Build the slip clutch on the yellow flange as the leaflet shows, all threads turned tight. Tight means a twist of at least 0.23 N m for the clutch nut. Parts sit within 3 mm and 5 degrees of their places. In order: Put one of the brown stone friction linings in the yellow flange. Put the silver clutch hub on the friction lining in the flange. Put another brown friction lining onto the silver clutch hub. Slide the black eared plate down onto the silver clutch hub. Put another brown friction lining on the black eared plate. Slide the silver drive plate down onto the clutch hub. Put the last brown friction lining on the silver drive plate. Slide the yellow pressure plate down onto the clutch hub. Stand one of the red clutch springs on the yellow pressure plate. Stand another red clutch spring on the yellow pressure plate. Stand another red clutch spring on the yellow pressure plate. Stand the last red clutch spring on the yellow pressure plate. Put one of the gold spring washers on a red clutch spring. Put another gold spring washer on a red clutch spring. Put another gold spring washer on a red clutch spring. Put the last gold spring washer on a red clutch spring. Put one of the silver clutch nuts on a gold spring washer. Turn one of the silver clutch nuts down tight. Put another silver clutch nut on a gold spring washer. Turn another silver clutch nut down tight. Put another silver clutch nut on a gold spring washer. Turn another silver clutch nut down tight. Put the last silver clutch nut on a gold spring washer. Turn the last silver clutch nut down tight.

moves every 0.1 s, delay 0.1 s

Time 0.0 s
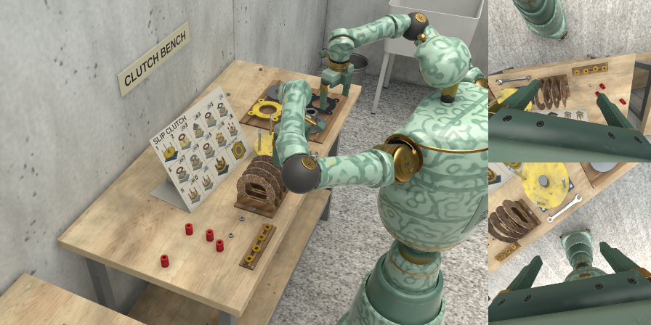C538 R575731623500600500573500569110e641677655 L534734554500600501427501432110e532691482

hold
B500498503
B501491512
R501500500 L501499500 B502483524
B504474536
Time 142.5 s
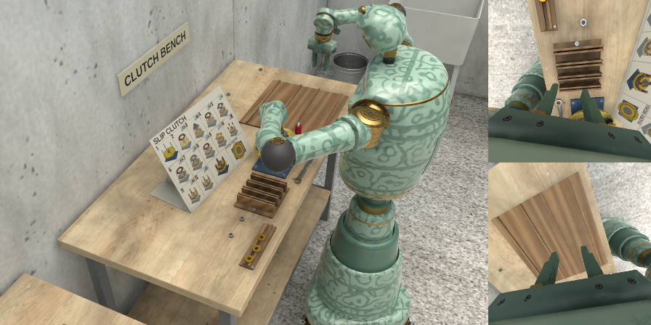C538 R579762739500600500582500442043e651708749 L520778588500600502425499566044e524709516

L485518452499493501500
L488517452499493500500
L490517451500493500500
L492517451500493500500
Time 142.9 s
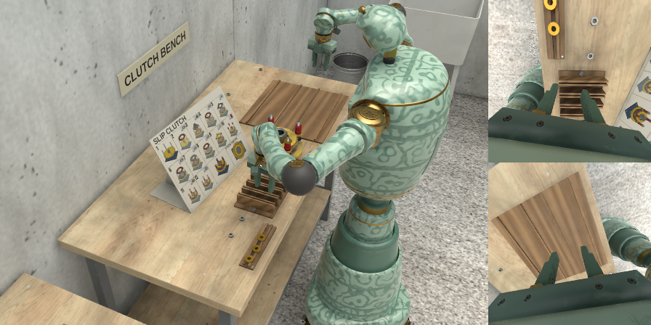C538 R579762739500600500582500442043e651708749 L514785568500600501418499558044e539714501

L493517451499493501500
L493517451499493501500
L492517452500493500500
L492516452500493500500
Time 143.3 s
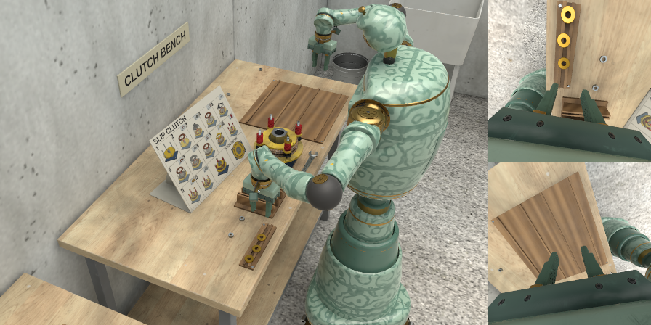C538 R579762739500600500582500442043e651708749 L510793547500600501413499549044e553716492

L493516454499494501500
L495518461499495501500e517503494
L496520472500496500500e510504498
L497517486
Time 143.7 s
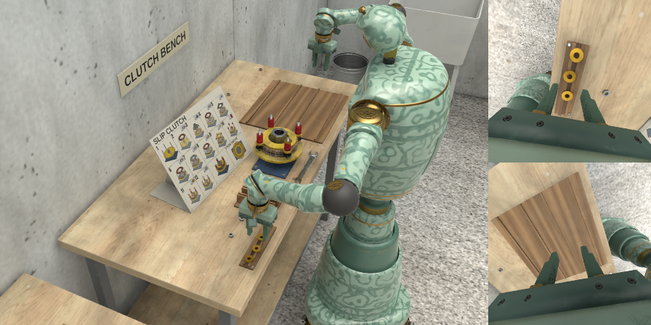C538 R579762739500600500582500442043e651708749 L508801531499600501409499542044e560717489

L499513494
L501508498
hold
hold
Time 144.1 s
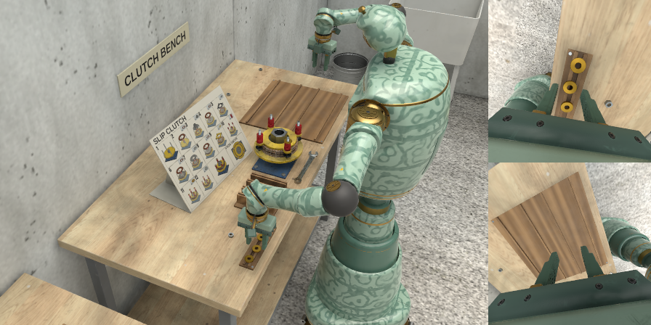C538 R579762739500600500582500442043e651707749 L507804529499600501409499541044e559717489

hold
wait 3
L500502501
L500506501499499500500
L500510501
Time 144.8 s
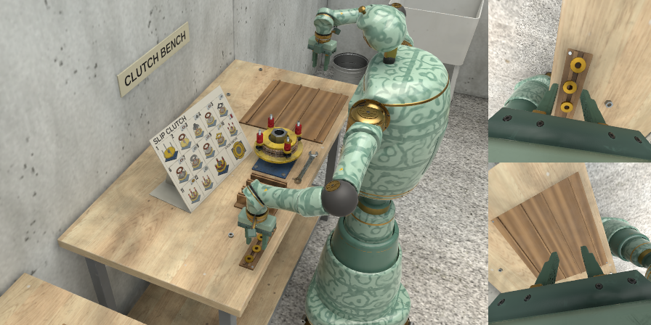C538 R579762739500600500582500442043e651707749 L507806530499600501409499541044e558717489

L500512501
L500510500
L500507500
L501504500
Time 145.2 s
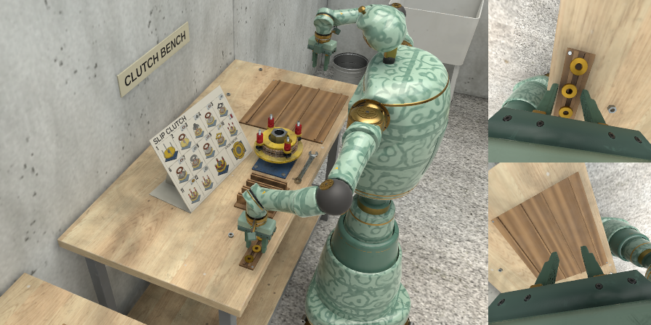C538 R579762739500600500582500442043e651707749 L507810530499600500409499541044e556718491

hold
hold
L500499500500500500460
L500499500500500500460
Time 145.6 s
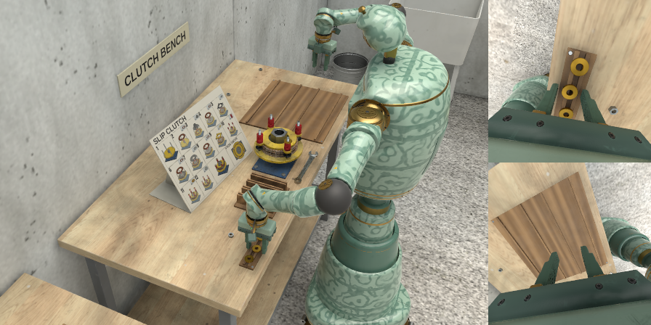C538 R579762739500600500581500442043e651707749 L506810530499600501409498541029e555718491

L503499499500500499471
hold
L503500498500500500500
L502500499
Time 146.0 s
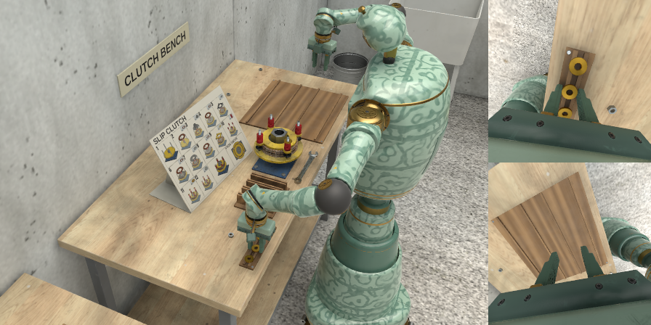C538 R579762739500600500582500442043e651707749 L507810530499600501409499541029e556718491

hold
hold
L500494500
L500485500
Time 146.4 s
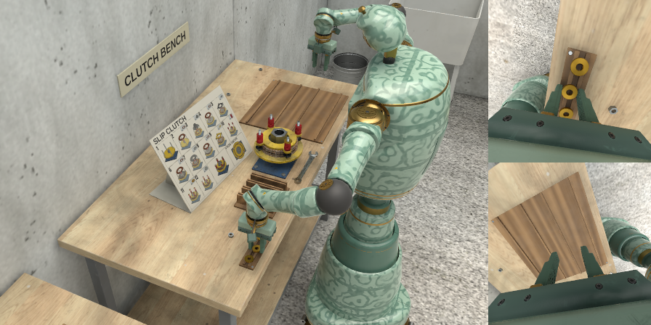C538 R579762739500600500582500442043e651707749 L507809530499600501409499541029e556718490

L500473504500499500500
L501464511
L501463524500498500500
L501467537500497500500
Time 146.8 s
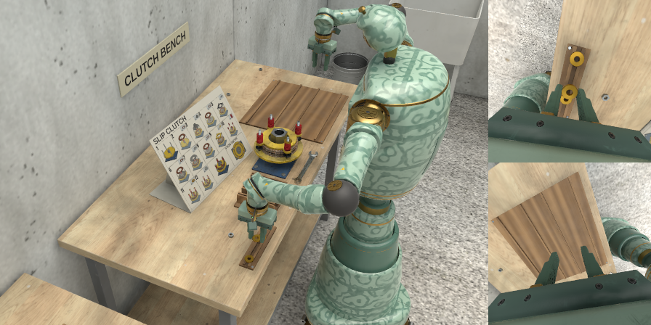C538 R579762739500600500582500442043e651707749 L508796535499600501408498539029e559717489

L501475547500497499500
L502481552500497499500
L502483555500497500500
L502484554501497500500e460493525
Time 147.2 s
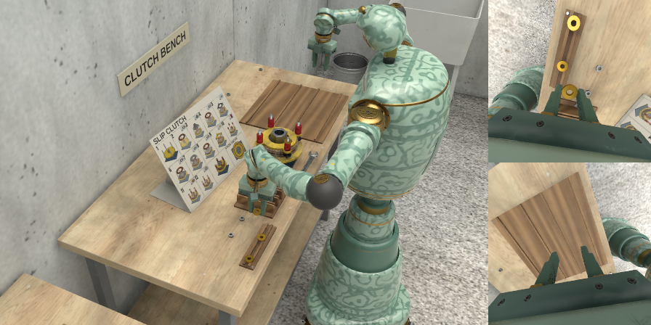C538 R579762739500600500582500442043e651707749 L509787556499600500406499535029e546715496

L502485553501497500500
L502484554500496500500
L503484554500496500500
L502484554501496500500
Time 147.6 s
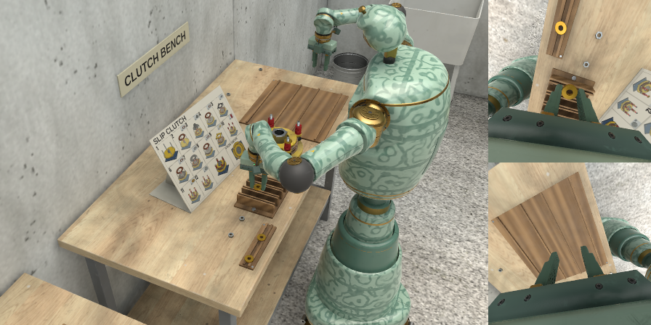C538 R579762739500600500582500442043e651707749 L510780579499600500405500530029e529711510

L502484554501497500500e468484544
L502484554501497500500
L501484553501496500500
L502484554501496500500
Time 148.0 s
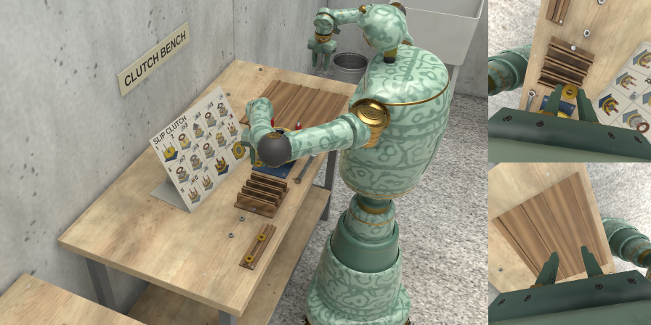C538 R579762739500600500581500442043e651707749 L511774602500600500403500525029e517705531

L502485554501496500500
L502487554501497500500
L502492554501497500500
L502496554501497500500
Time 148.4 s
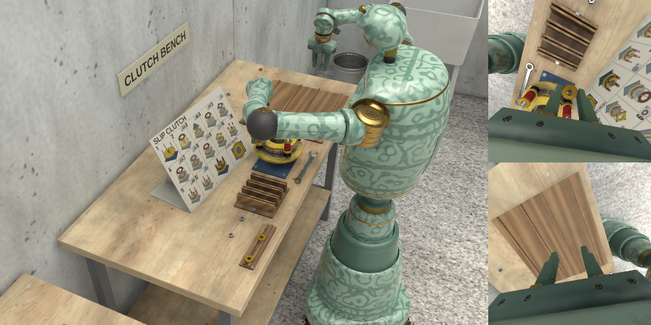C538 R579762739500600500582500442043e651707749 L512768625500600501402500520029e511700553

L502501549500497500500
L501503541500497500500
L500506526
L500507512
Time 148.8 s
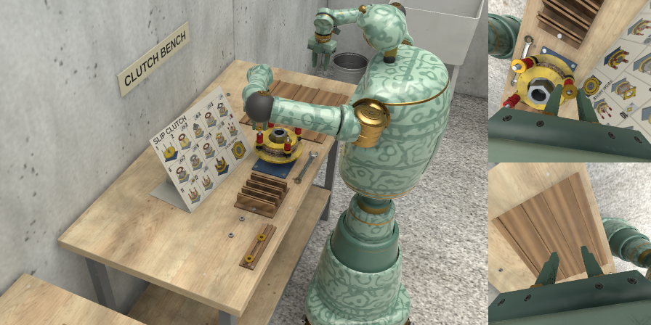C538 R579762739500600500582500442043e651707749 L513770643501600500401501516029e511701571

L500505503
hold
hold
hold
hold
